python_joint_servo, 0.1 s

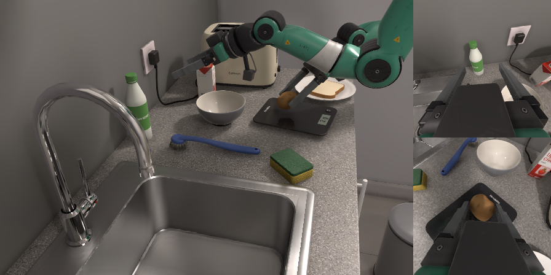R joints -34 -20 110 -4 -43 6, 288 -22 67, 64 36 -68, 49 -87 0, 62. L joints -4 11 102 0 -51 0, 535 158 222, 88 -7 -47, -8 -100 0, 80. Torso joints 559. Base. Camera 193 984 577, 28 -79 -54, -95 -30 -6
right.servo_j([-0.588, -0.353, 1.914, -0.075, -0.742, 0.105])
right.gripper.move(0.062)
left.servo_j([-0.077, 0.198, 1.776, -0.002, -0.888, 0.002])
left.gripper.move(0.080)
torso.move(0.559)
base.move(0.000, 0.000, 0.000)

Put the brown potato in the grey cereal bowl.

right.servo_j([-0.554, -0.211, 1.933, -0.080, -0.860, 0.105])
right.gripper.move(0.060)
